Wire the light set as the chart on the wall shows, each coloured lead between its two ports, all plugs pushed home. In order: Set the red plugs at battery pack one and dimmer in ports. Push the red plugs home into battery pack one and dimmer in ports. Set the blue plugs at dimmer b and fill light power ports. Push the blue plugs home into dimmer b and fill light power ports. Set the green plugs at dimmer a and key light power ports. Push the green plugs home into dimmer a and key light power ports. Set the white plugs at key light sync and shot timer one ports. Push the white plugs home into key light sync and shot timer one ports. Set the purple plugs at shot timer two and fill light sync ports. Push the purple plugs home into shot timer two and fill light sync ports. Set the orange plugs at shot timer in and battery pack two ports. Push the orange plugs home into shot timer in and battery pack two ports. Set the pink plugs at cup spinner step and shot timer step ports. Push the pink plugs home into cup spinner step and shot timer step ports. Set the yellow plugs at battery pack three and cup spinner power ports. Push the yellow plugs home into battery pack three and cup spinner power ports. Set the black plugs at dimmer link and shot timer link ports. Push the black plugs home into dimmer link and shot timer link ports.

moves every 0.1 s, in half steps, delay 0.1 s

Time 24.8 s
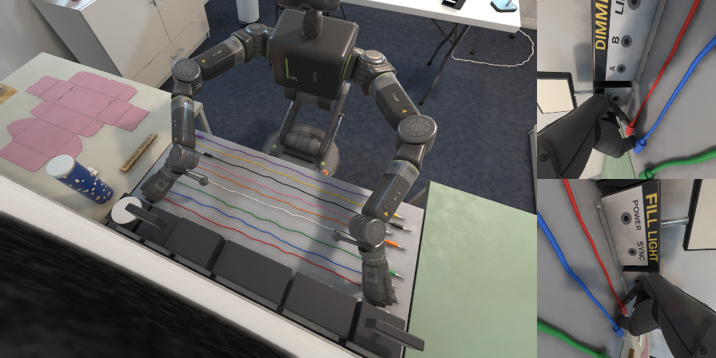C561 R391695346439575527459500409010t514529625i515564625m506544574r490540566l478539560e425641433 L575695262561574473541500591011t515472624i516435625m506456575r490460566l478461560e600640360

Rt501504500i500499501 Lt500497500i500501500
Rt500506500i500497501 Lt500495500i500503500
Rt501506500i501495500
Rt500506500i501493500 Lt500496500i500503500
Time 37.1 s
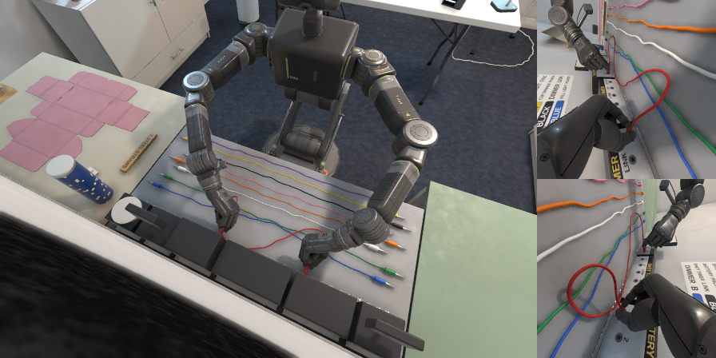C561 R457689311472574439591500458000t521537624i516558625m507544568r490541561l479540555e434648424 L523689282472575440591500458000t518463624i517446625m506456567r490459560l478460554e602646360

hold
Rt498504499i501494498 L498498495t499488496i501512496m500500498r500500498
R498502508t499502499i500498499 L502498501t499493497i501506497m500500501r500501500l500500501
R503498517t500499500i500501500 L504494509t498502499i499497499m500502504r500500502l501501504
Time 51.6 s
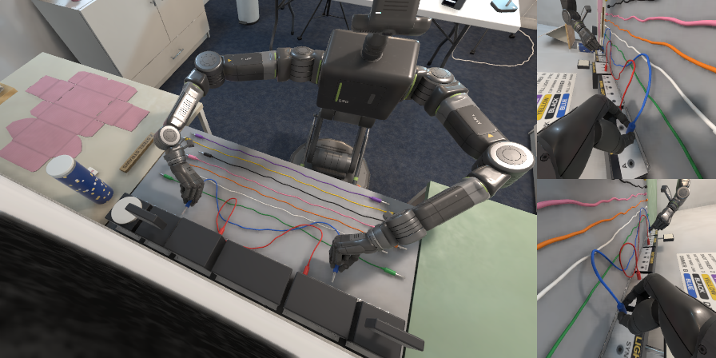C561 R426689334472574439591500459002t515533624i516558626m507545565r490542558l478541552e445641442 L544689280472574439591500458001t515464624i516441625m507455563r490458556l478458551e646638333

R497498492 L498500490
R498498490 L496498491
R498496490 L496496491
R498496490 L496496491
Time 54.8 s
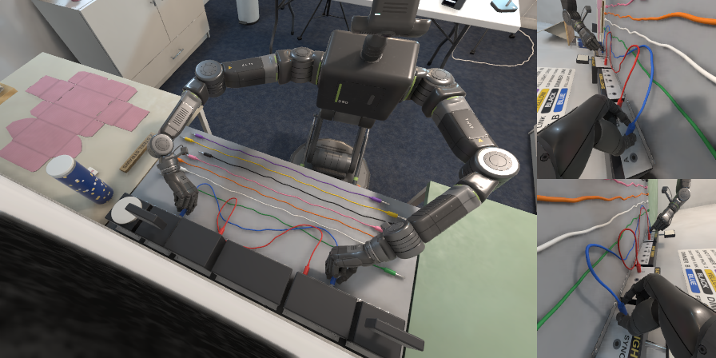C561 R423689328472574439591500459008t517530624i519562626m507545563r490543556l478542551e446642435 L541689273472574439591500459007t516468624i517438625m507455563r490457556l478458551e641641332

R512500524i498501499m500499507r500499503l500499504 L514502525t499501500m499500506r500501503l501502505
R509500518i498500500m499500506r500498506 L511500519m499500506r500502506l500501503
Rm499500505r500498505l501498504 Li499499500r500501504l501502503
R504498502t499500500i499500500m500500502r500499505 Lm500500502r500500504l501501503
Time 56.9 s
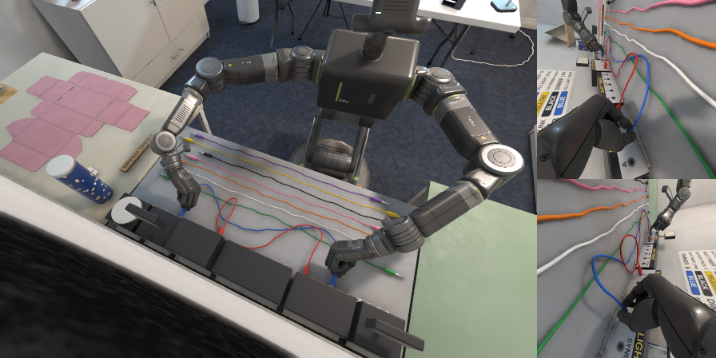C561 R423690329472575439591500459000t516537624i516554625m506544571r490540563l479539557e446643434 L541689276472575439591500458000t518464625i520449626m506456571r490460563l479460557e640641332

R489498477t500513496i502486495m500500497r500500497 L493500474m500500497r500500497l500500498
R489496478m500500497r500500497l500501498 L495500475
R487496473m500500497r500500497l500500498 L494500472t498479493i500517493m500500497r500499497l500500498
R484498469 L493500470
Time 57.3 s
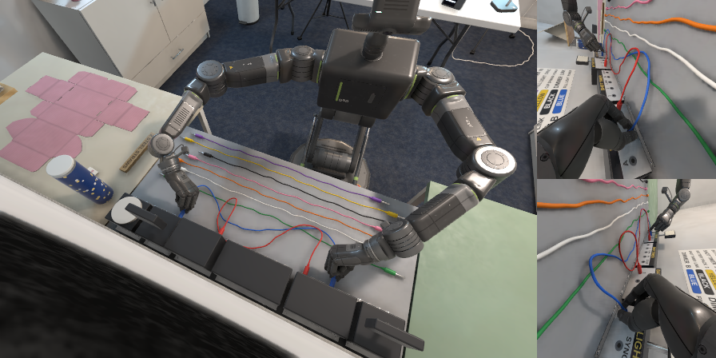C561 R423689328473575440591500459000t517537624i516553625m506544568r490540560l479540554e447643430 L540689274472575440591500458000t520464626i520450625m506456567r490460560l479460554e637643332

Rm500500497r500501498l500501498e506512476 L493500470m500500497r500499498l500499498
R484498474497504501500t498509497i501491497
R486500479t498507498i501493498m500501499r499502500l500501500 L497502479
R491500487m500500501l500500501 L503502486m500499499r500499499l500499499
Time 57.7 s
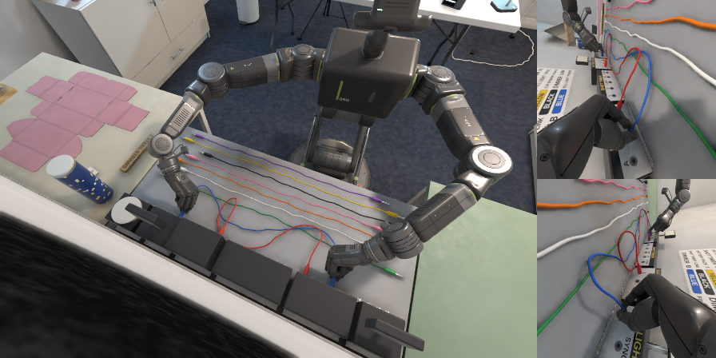C561 R423689328473576440591500459000t518536624i516553625m506544565r490541558l479540552e447645430 L540689274472575440591500458000t521464626i520450625m506456564r490459557l478459552e637643332

R493500492m500500502r500501502l500500502 L505500489
R494500495 L505500494
R495498493 Lr499499499
Rt499509497i501491496
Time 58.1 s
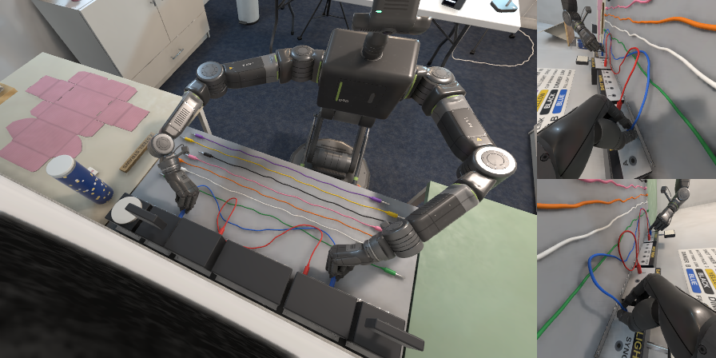C561 R423689328473575440591500459000t517537624i517554626m506544566r490542560l478541554e446644432 L540690274472575439591500458000t519463626i519449626m506455563r490458556l478458552e639642332

Rt499510497i502489496r500500499l500500499
Rt499512496i502488495m500500499
R496498494 L505498494t497481493r500499500
R500498500t498506498i500494498m500500501r500499501l501500501 L509498500t497488496i500510496m500501503r500501502l501501501
R503492508t498497500i499505500m500500506r499500503l500500502 L512492508t496500498i498497499m500502507r500501504l500501502
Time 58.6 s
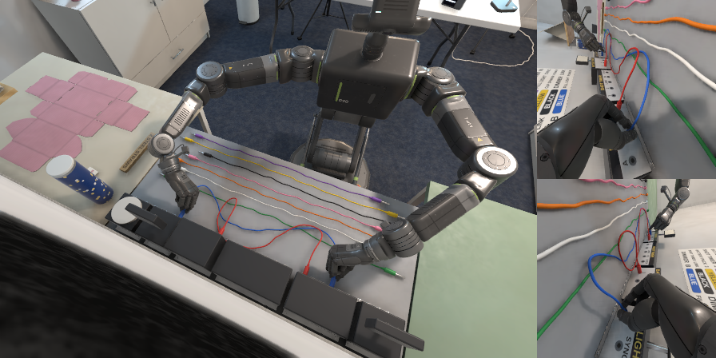C561 R423690328473575440591500458000t517537624i517554625m506544566r490542559l478541553e446644433 L541690274472574439591500458000t519463625i519449626m506455563r490457556l478458551e640642332

R508476520t498492500i498511500m500498505r500500504l500499506 L515478519t496508499i497487500m500500507r500502508l500501504
R512458529497504501500t499491500i499511499m500500506r500500504 L520458528500496500500t498509499i496486499m500500506r500501505l500501503e525458504
R513442540497514501500i499508500m500500502r500500502l501499503 L526442533500486500500t499508500i497488499m500500505l501502504e529430510
R507444544500524500500t500498500i499503500m500500502r500500502 L530444533500478500500t500503500i498496500m500500502r500500502e525414517
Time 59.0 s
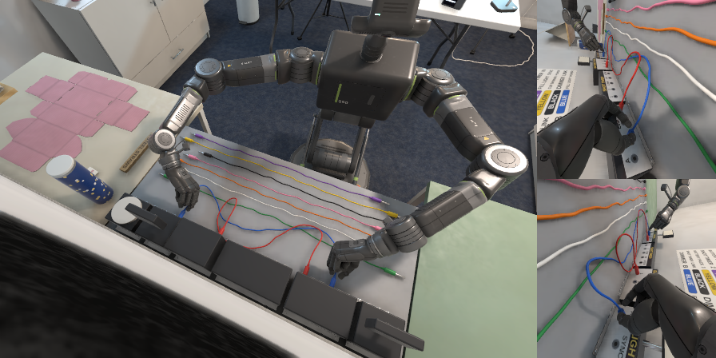C561 R424684332470574440590500456009t515529624i515564625m506543573r490541564l478539559e444642443 L544684277474574438592500461009t515470624i516436625m506456572r490459563l478460556e646633334

R500456536502530501500m500500501l501500501 L529456522500470500500m500500502l501501503e508412520
R494472526502534501500r500499501 L529472510500466500500i500501500r500500502
R490484520501536498500r500499501 L524486506503464499500
R491486518498536499500r500499501 L525488504502464501500i500501500r500500501l500499501e496466512
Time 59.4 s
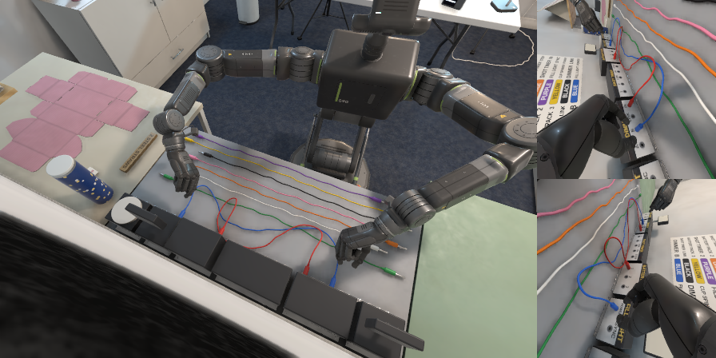C561 R423676339457574449577501436011t515528624i515566625m506543574r490541565l479539560e444640452 L550676281488574434598499482012t515472624i515434625m506457574r490460565l479462559e647615339

R490490520500538500500 L525492504500464500500e505496503
R491494518500536500500 L527496500500464500500e503504499
R491498518500536500500 L523498498500464500500e494500499
R488500519500536500500 L521498499500464500500
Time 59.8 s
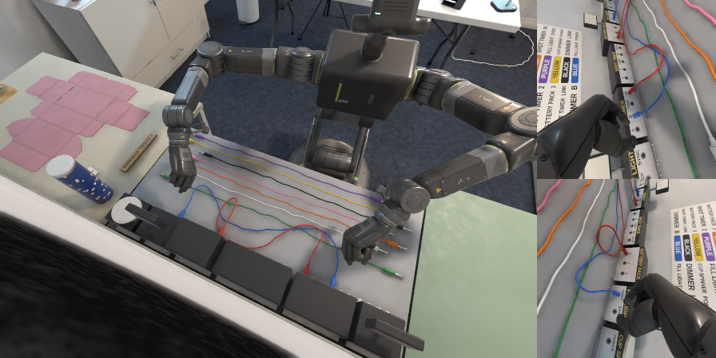C561 R420675344445574462557500418011t515528624i515566625m506543574r490540566l479539560e445640457 L556675281506574433600499508012t515472624i515435625m506457574r490460566l478461560e647614339

R486498518500536500500 L522496500499464502500
R487498516500536500500 L525498499499464502500
R489498517500538500500 L525500499500464500500
R489498517500538500500 L523500498500464500500
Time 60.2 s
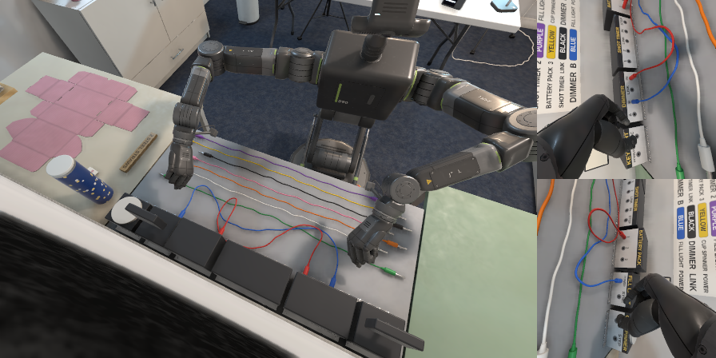C561 R416676347438575476537500407011t515528624i515566625m506543574r490540566l479539560e445640458 L560675281521574436595500531012t515472624i515435625m506457574r490460566l479461560e646614339

R487498516500536500500e498490490 L522500500500464500500
R487498516499536502500 L523500498500464500500
R486496518499536502500 L525500499500466500500
R486500518500538500500 L525502499500466500500e470492501
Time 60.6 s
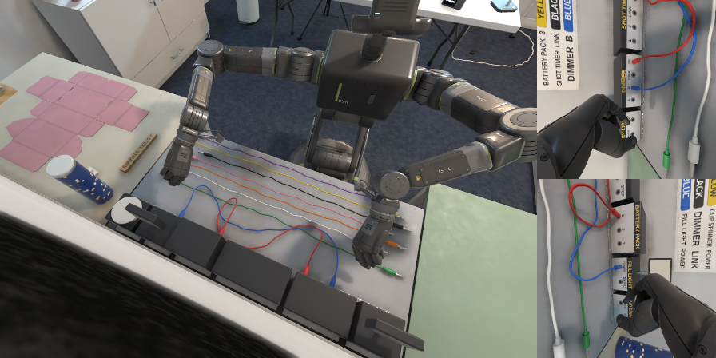C561 R413676352433574495507500400011t515528624i515566625m506543574r490540566l479539560e445639456 L566676281539574446581500558012t515472624i515435625m506457574r490460566l479461560e640614338

R487500516500536500500 L524502497500464500500e469494500
R487504516500536500500 L524504497500464500500
R486510518502536501500 L525512499501466498500
R488516514502532501500 L523518498499468497500
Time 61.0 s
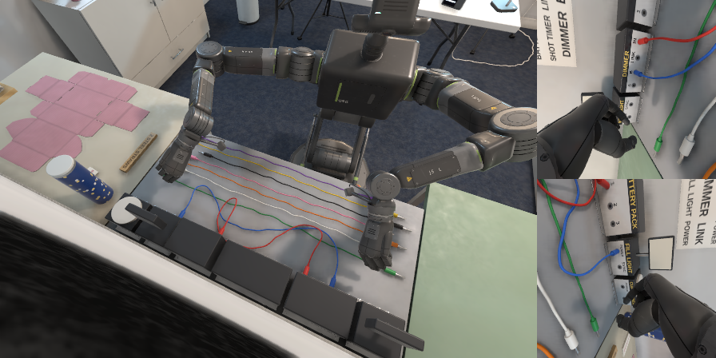C561 R409677356435575514479500402011t515528624i515566625m506543574r490540566l479539560e445638451 L572677281552575458563500578012t515472624i515435625m506457574r490460566l479461560e635614338

R488520514500528500500 L521520497498472499500
R492518512500524500500 L518518500500478500500
R495512511500518500500 L513514500500484500500
R499506506499512502500 L511510501500488500500
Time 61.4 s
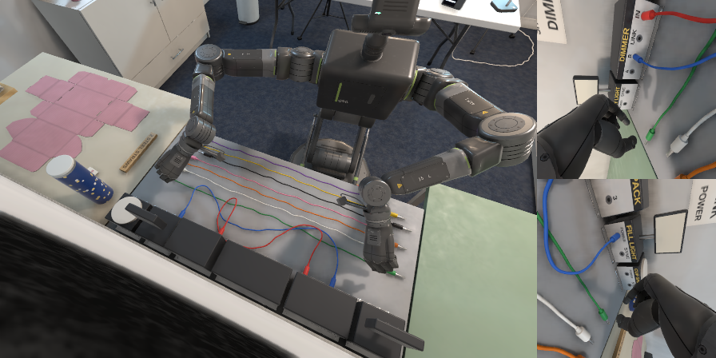C561 R407682359439575527460500408011t515528624i515566625m506543574r490540566l479539560e445638447 L576681281559574469547500588012t515472624i515435625m506457574r490460566l479461560e631617337

R500502504
hold
hold
R501500503 L502500501
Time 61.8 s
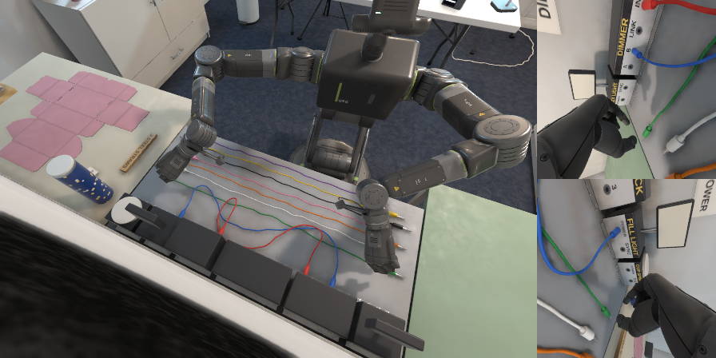C561 R406683360440574529457500410011t515528624i515566625m506543574r490540566l479539560e445638447 L577683281561574471543500590012t515472624i515435625m506457574r490460566l479461560e630617336

R495516506 L510516498500498500500
R488534510 L517534493e498516495
R480544512501498498500 L522546491500498500500e501520494
R478544513 L525546490499498502500
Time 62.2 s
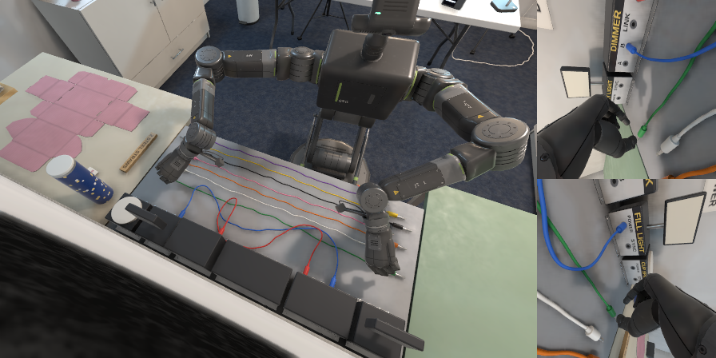C561 R403689361440575529457500410011t515528624i515566625m506543574r490540566l479539560e444640448 L579689280561574472542500591012t515472624i515435625m506457574r490460566l479461560e631620335

R479534514500498500500 L524534492499498502500
R486522511 L522524493
R492510507 L513510497
L507502499
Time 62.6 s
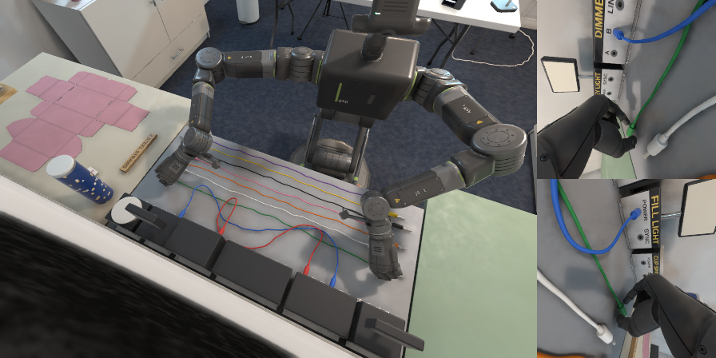C561 R400695363440575528458500409011t515528624i515566625m506543574r490540566l479539560e444642449 L583695278561574472541500591012t515472624i515435625m506457574r490460566l479461560e633623335

Ri500499500
Rt501505499i501495499m500500499r500500499l500500499
Rt501509498i502490498m500500497r500500497l500500497 Lt500497500i500503500
Rt501513496i502487496 Lt500495500i501505500
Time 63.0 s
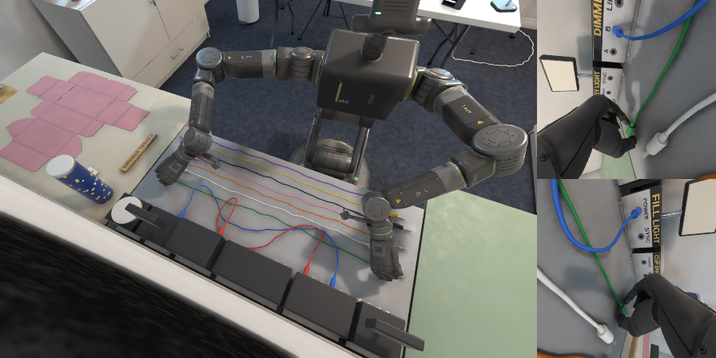C561 R399695363440575528458500409007t515531624i515564625m506543573r490540565l479539559e444642449 L584695278561574472541500591011t515472624i515435625m506457574r490460566l479461560e633623335

Rt501510497i502489497m500500497r500500497l501500497 Li501505500
Rt501509498m500500497r500500497 Lt500496500i500505500
Rt501507499i501492498m500500497r500500497l501500498 Lt500496500i500506500
Rt501508498i501491497m500500497r500500497l500500498 Lt500496500i501506500
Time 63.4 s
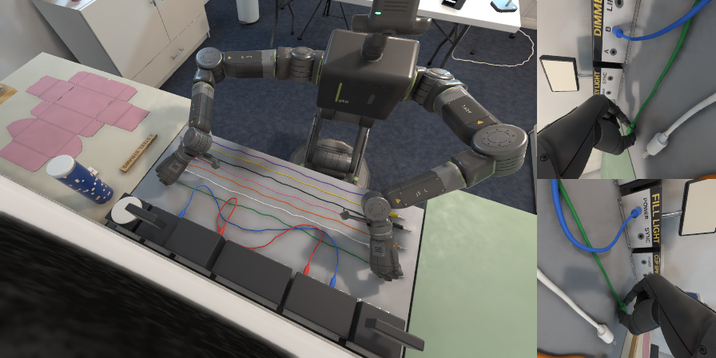C561 R399695363440575528458500409001t515536623i516560624m507544569r490540561l479539556e444642449 L584695278561574472541500591003t515467625i515440626m506456574r490460566l479461560e633623335

Rm500500497l500500498 Lt500497499i501505498m500500499
Rt501510497i502489497m500500497r500501497l500500498 Lt501492497i502509496m500500497r500500498l500500498
Rm500500497l500501498 Lt501486495i502514494r500500497l501500497
Lm500500497r500500497
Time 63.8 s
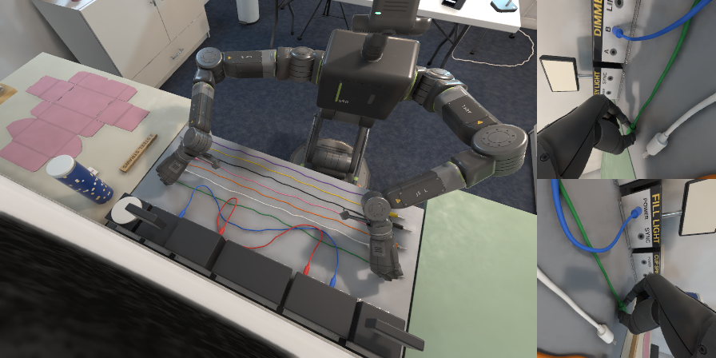C561 R400695363440575528458500409001t515536623i516559625m507544565r491541558l479540553e444642449 L584695278561574472541500591002t515466624i516442625m506456572r490460564l479461558e633623335

R504496500t501511497m500501498r499501499l500501499 L499496502t501486495m500500497r500500497l501499497
R519486494 L490488506m500500497r500500497
R537470485500496500500 L483478512500502500500t502488496i502511496m500500497r500500497l500500498
R561456477499490502500t501506498i501493498r500501499l500501499e500484491 L484464514500508500500t501493498i501507498m500500497r500500497l500500498
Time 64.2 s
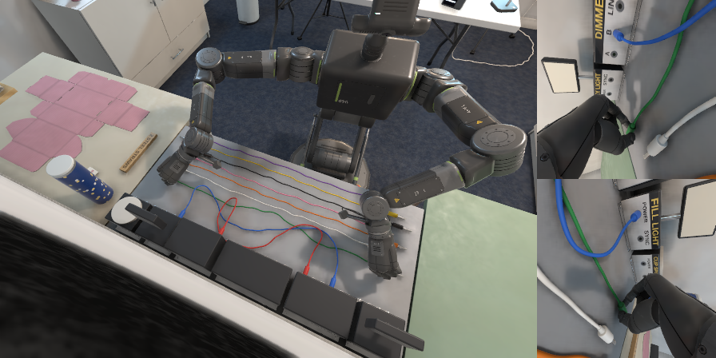C561 R403693362439575528459501409001t515536623i516559625m507545563r490541557l478541552e444641449 L581693279561574472542500591002t515466624i516442625m506456569r490460561l479460555e632622335

R579450473499484502500t500502499i500496499r500502499 L492454516500514500500t501494499i501506499m500500497l500500498e512472508
R589448471500478500500m500500501r500501500 L501446516500522500500m500500497r500499498l500499498e532464512
R591448470500476500500i500496499r500500501l501500501 L509444513500526500500i501506498e543464513
R590450469500476500500t501505499 L512450511500526500500r500498499e548470516
